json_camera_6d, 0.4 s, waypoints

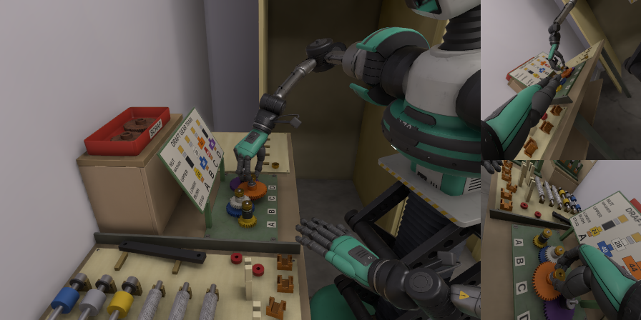R 36 49 892, 3 88 47, -72 35 -60, 18, tips 15 31 124, 24 62 125, 6 65 125, -10 43 57, -22 41 52. L 195 224 623, -20 60 78, 48 75 -45, 30, tips 55 -104 74, 27 -144 97, 4 -153 102, -17 -145 98, -40 -122 85. Base. Camera 547, -3 -88 -47
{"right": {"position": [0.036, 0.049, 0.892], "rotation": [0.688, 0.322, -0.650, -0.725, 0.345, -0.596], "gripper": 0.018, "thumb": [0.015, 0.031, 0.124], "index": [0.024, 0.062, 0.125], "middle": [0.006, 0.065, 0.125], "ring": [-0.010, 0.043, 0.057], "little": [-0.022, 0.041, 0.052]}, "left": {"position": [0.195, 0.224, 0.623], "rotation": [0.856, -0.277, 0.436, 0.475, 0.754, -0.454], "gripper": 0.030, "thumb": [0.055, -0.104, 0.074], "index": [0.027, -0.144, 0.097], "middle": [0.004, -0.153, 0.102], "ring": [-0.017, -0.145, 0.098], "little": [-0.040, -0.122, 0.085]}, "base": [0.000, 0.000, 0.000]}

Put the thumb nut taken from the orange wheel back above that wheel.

{"right": {"position": [0.038, 0.055, 0.895], "rotation": [0.677, 0.325, -0.660, -0.735, 0.336, -0.589], "gripper": 0.003, "thumb": [0.016, 0.040, 0.122], "index": [0.023, 0.060, 0.124], "middle": [0.006, 0.059, 0.123], "ring": [-0.010, 0.043, 0.057], "little": [-0.021, 0.041, 0.052]}, "left": {"position": [0.195, 0.224, 0.623], "rotation": [0.852, -0.280, 0.443, 0.481, 0.752, -0.451], "gripper": 0.030, "thumb": [0.056, -0.104, 0.074], "index": [0.027, -0.143, 0.097], "middle": [0.004, -0.153, 0.102], "ring": [-0.017, -0.145, 0.098], "little": [-0.040, -0.122, 0.085]}, "base": [0.000, -0.001, 0.000]}
